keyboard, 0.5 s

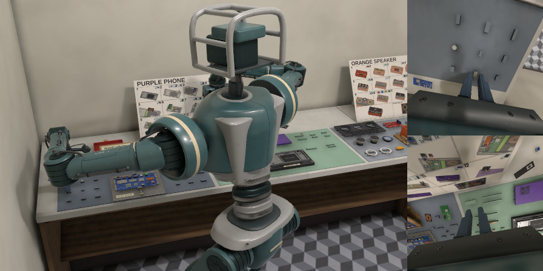R 57 793 1651, -1 100 0, 96 1 27, 15. L -486 923 1298, 0 100 0, 27 0 -96, 14. Base. Camera 953, 0 48 88, 100 -1 0

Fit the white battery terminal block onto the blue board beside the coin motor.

L> f9
